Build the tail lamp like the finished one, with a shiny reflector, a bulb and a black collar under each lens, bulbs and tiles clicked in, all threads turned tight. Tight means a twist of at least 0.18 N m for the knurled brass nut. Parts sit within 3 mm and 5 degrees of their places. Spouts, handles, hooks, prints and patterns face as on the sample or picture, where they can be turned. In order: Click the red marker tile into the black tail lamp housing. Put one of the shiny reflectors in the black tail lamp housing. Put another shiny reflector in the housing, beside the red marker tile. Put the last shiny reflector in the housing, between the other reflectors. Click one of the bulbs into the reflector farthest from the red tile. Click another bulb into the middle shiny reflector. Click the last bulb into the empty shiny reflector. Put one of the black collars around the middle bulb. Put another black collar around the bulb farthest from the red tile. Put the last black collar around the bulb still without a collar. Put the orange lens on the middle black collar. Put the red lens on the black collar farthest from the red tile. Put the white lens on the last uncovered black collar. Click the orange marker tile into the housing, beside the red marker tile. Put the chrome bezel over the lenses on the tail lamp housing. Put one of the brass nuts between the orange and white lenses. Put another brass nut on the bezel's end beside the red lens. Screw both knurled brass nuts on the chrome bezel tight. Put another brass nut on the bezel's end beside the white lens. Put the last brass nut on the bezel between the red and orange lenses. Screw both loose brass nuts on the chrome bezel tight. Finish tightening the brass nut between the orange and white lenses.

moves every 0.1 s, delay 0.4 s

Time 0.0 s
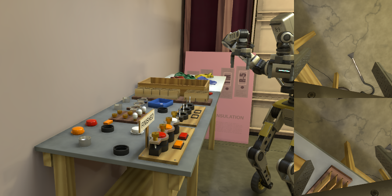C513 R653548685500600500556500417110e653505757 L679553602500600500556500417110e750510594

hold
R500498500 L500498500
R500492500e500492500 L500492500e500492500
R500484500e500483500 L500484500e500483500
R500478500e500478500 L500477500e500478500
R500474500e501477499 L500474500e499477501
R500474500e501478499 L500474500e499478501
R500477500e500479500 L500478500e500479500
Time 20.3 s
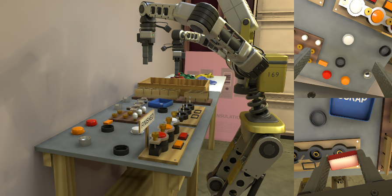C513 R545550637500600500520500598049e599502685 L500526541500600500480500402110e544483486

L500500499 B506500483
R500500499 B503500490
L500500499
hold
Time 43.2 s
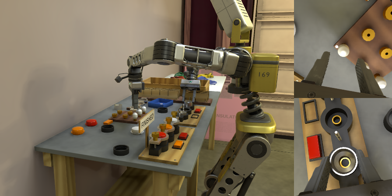C513 R561590621482583448405500532046e625527694 L487583566500600500480500598047e518513502

R500503500
hold
R500501500
hold
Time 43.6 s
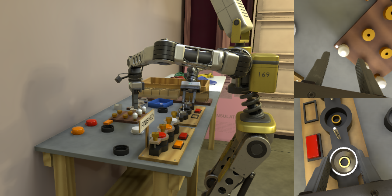C513 R561592622480580443406500533046e627527694 L487583566500600500480500598047e518513502

hold
R500501500500500500522
hold
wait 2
R500496500
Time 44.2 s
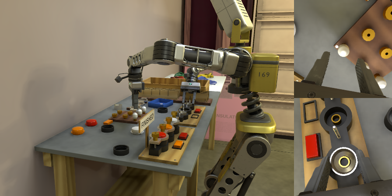C513 R561593622481580443405500532048e627528694 L487583566500600500480500598047e518513502

R500491500
R494484500
R484477500
R472478501500505500503e480492501
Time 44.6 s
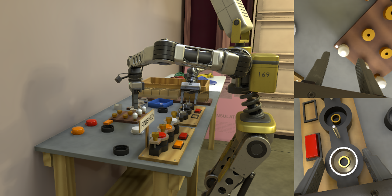C513 R561592622481580443405500532068e627527694 L487583566500600500480500598047e518513502

R464487502500512500500e476493499
R457495503500517500500e472494498
R450499503500518500500
R445501503500518500500
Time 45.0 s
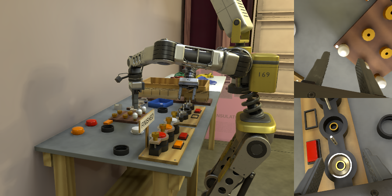C513 R552583622478580444407500537071e623525694 L487583566500600500480500598047e518513502

R444503503500518500500
R444504504500518500500
R444504504500517501500e461497486
R444503505500517501500e461496484 Le500497502
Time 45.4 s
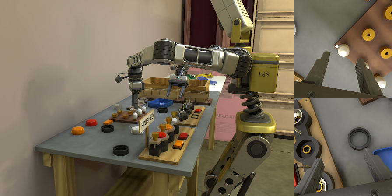C513 R534583623466580450418500557071e609523693 L487583566500600500480500598047e518513502

R444503505500517500500e462497481
R444503505500517500500
R444504505501517501500
R445504505501518501500
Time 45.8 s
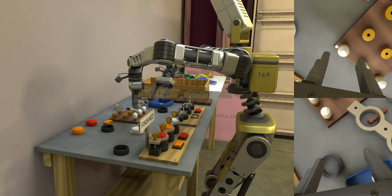C513 R510585625455580461435500576071e592523687 L487583565500600500480500598047e518512502

R445504505500518500500
R447504505500517500500
R452504504500515500500
R462503504501512501500
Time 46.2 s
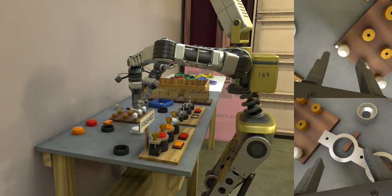C513 R486586627446580473456500590071e576523676 L487583566500600500480500598047e518512502

R474502503501508501500
R486502503500505500500
hold
R499500501
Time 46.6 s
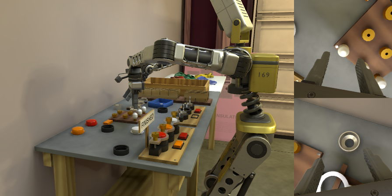C513 R466587628442580485476500597071e563527662 L487583566500600500480500598047e518512502

hold
hold
R498505500
R497510501
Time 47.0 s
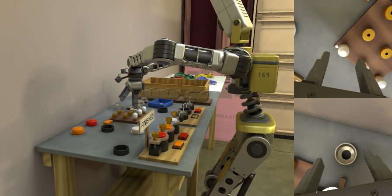C513 R462587629441580488481501598071e561528659 L487583566500600500480500598047e518512502

R494515501
R492516501
R491515499
R492512499501500500500
R495508499
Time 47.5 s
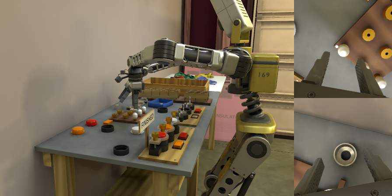C513 R461591629441580488480500598071e560530657 L487583566500600500480500598047e518512502

hold
R499501500
R499500500500500500473
hold
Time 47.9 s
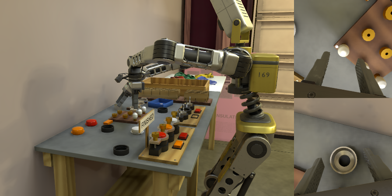C513 R458596629441580488480500598071e558534652 L487583566500600500480500598047e518512502

hold
hold
hold
hold
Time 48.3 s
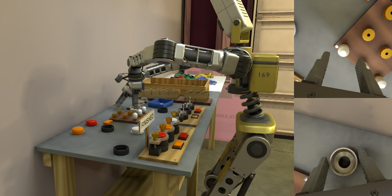C513 R458597628441580488480500598047e558535652 L487583566500600500480500598047e518512502

R501494500
R503487500
R510477498
R519472494500499500500
R529475491500493499500e515475528
R536483488500486498500
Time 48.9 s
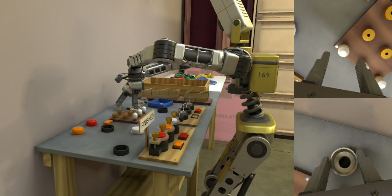C513 R458594628441580488480500598047e558533653 L487583566500600500480500598047e518512502

R543490485501482498500
R548494483501481498500
R552496482501482497500
R553496482501483497500
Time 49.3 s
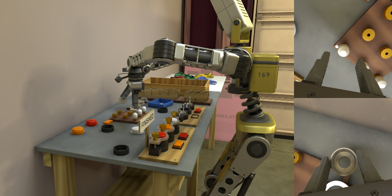C513 R471584624444581481468500595047e564524664 L487583566500600500480500598047e518512502

R554497483501482497500
R554498483501482498500e521494517
R553498483501483498500
R554498483501483498500
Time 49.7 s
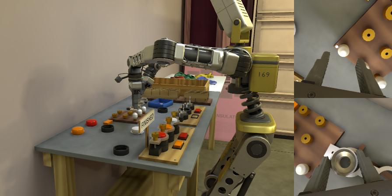C513 R493582617453583470445499583047e574521675 L487583566500600500480500598047e518512502

R554498483501482498500
R554497483502482498500
R553497483502482498500e514495507
R552498484502482498500e512495505
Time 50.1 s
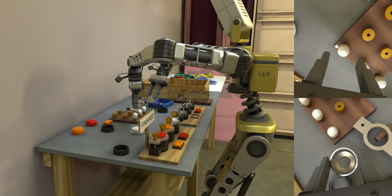C513 R513581611462584462428499570047e584519682 L487583566500600500480500598047e518512502

R548500486502482498500e510498505
R543502488502482498500e507500504
R536505489501488499500
R529509491500494499500
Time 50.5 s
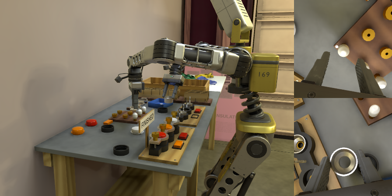C513 R539580603477587456411500546047e590517686 L487583566500600500480500598047e518512502

R517511495
R506512498
R500508500500500500500
R500503500
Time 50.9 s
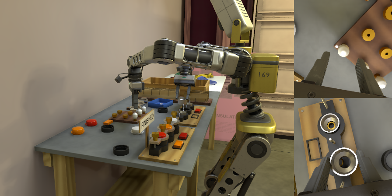C513 R552582599484587454405500532047e593518687 L487583566500600500480500598047e518512502

hold
R500500500
hold
R499502500
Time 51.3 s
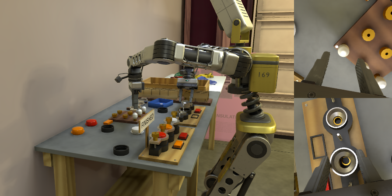C513 R553585599485587454405500532047e593520687 L487583566500600500480500598047e518512502

R499504499
R500505500
R500504500
R500504500
R500504499
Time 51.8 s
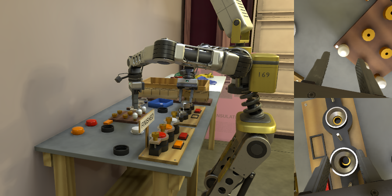C513 R553586599485587454405500532047e592521687 L487583566500600500480500598047e518512502

R500503499
R500502498
R499502498
R499503498
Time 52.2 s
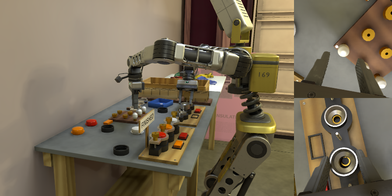C513 R553588599485587454405500532047e592522687 L487583566500600500480500598047e518512502

R500503499498500501500
R500504500496500502500
R500504501495500502500
R500504501495500502500
